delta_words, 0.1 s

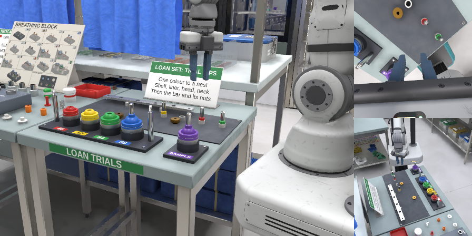R 67 196 947, -1 100 0, 92 1 38, 28. Camera 359, 1 32 95, 100 -2 0

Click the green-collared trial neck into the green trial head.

R right 49 down 8 away 20 tipaway 0
